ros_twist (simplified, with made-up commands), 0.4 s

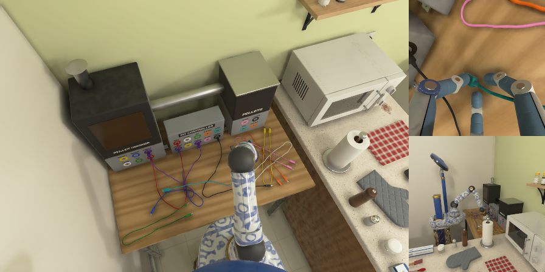R 540 -155 28, 47 8 -88, -87 -14 -48, 26, tips 0 -21 147, 18 10 147, -18 10 147. Base. Camera 9 180 1335, 47 -15 -87, -32 -95 -1

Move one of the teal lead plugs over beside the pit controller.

twist: {linear: {x: 0.000, y: -0.001, z: -0.003}, angular: {x: 0.00, y: 0.00, z: 0.00}}
gripper: {position: 0.026}
thumb: {thumb_x: 0.000, thumb_y: 0.000, thumb_z: 0.000}
index: {index_x: 0.000, index_y: 0.000, index_z: 0.000}
middle: {middle_x: 0.000, middle_y: 0.000, middle_z: 0.000}
cmd_vel: {linear: {x: 0.000, y: 0.000}, angular: {z: 0.000}}
